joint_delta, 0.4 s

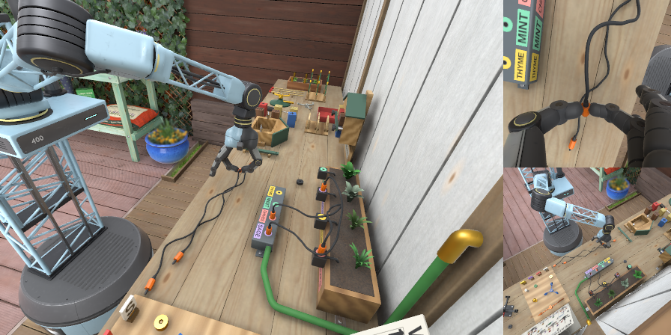R joints 20 67 64 89 112 -72 47, 774 188 68, 0 -12 -99, -98 -21 3, 8, tips 0 -19 157, 30 93 177, 0 13 160, -30 95 176. Torso joints 543. Camera 1020 -503 586, -23 79 -56, 95 31 5

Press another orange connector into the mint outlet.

R378475372418355403455492t500522486i500501500m500466472r500499501
